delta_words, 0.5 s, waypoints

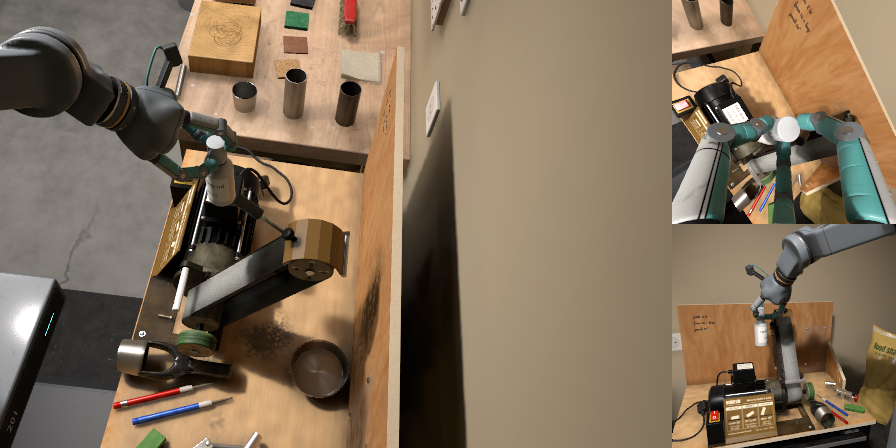R -93 641 534, 65 72 24, 46 -13 -88, 27, tips 0 -21 146, 22 12 146, -17 9 146. Camera 1015, 10 83 55, 99 -12 0

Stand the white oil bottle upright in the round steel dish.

R left 30 down 1 near 71 ccw 13 close 15t499509496i496495498m508492495
